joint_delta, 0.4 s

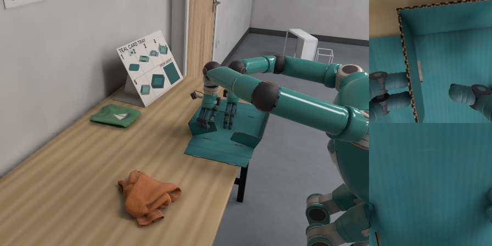R joints 110 50 -63 90 88 -98 -25, 559 -98 816, 0 0 -100, 2 100 0, 126, tips 0 -75 145, 12 74 147, -12 74 146. L joints 133 42 -94 64 -70 85 -53, 628 72 858, 1 0 -100, -20 -98 0, 38, tips 0 28 129, 12 -27 131, -12 -27 130. Torso joints 323. Base. Camera 383 1286 1548, 24 -84 -48, -96 -29 3

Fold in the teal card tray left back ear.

R494497495497496505498491t500507502i500495501m500497502 L501432499413511511575499t500500500i500501500m500501500
